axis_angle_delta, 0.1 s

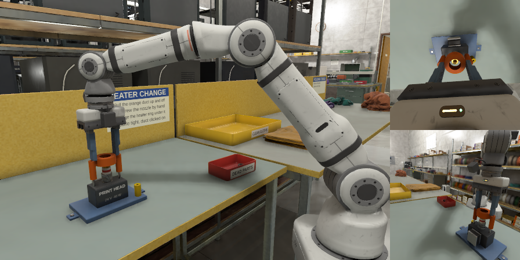R 682 -8 147, 0 0 -100, -60 -80 0, 52. Base. Camera 352 624 358, 13 -97 -22, -99 -13 -1

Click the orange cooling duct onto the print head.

position: 0.0 0.0 -0.3; gripper: 4.2
base: 0.0 0.0 0.0
